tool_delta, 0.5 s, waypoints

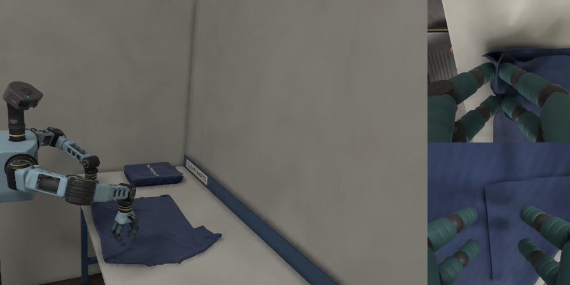R -320 898 1498, 0 100 -1, -71 -1 -70, 38, tips 18 -27 131, 19 27 131, -19 27 131, -19 -27 131. L -591 924 1889, 0 100 0, 93 0 37, 0, tips 19 6 132, 19 -9 133, -19 -5 133, -19 10 132. Base. Camera 1750, 2 27 96, 100 -9 0

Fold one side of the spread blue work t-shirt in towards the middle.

R488493518500500498501t500500500i500500500m500499499r500500500 L500500499500500500501t500482492i500525487m500523487r500477488 B500500500
